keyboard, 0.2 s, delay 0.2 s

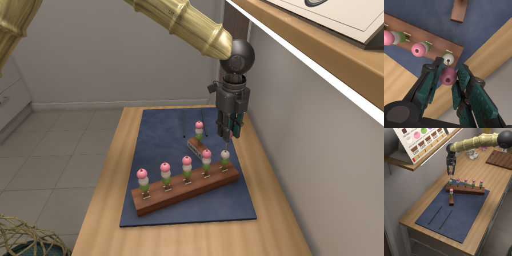R 114 425 558, 1 100 0, 87 0 50, 26. Base. Camera 647, 0 59 80, 100 0 0

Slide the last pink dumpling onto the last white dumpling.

> f10 x6
